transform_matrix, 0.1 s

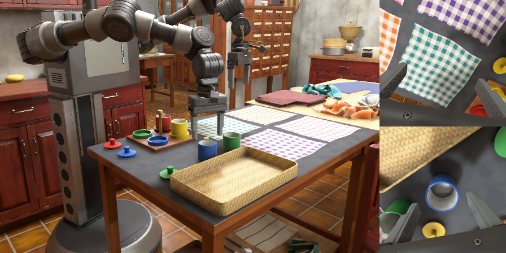R 654 -65 92, 0 0 -100, -52 -86 0, 75. L 588 255 196, 0 0 -100, 0 -100 0, 110. Base. Camera 1182 -866 418, -57 76 -30, 80 59 -1
right matrix: 0.857 -0.516 0.000 0.654 -0.516 -0.857 -0.001 -0.065 0.000 0.001 -1.000 0.092; gripper: 0.075
left matrix: 1.000 0.000 0.000 0.588 0.000 -1.000 0.000 0.255 0.000 0.000 -1.000 0.196; gripper: 0.110
base: 0.000 0.000 0.000

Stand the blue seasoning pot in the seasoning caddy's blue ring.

right matrix: 0.815 -0.579 -0.001 0.655 -0.579 -0.815 -0.002 -0.065 0.000 0.002 -1.000 0.078
